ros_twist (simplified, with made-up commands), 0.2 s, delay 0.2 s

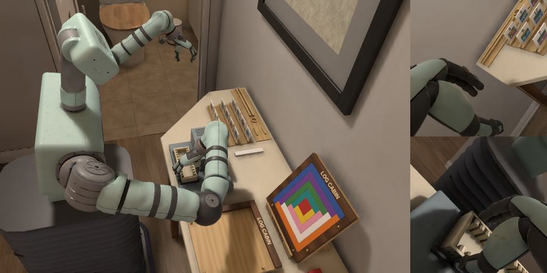R 391 -34 58, 2 6 -100, -100 3 -1, 52, tips 12 8 105, 18 72 105, 4 73 105. L 505 520 172, 0 0 -100, -97 26 0, 48, tips 13 -9 104, 17 -69 105, 3 -69 105. Base. Camera 206 -782 1013, 22 67 -71, 96 -26 5

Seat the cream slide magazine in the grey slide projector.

right_twist: {linear: {x: 0.000, y: 0.000, z: 0.000}, angular: {x: 0.00, y: 0.00, z: 0.00}}
right_gripper: {position: 0.038}
right_thumb: {thumb_x: -0.016, thumb_y: -0.208, thumb_z: 0.065}
right_index: {index_x: 0.004, index_y: 0.131, index_z: 0.025}
right_middle: {middle_x: 0.001, middle_y: 0.076, middle_z: 0.015}
left_twist: {linear: {x: 0.076, y: -0.144, z: 0.015}, angular: {x: 0.00, y: 0.00, z: 0.13}}
left_gripper: {position: 0.030}
left_thumb: {thumb_x: -0.001, thumb_y: -0.060, thumb_z: 0.000}
left_index: {index_x: 0.000, index_y: 0.054, index_z: 0.000}
left_middle: {middle_x: 0.000, middle_y: 0.058, middle_z: 0.000}
cmd_vel: {linear: {x: 0.000, y: 0.000}, angular: {z: 0.00}}
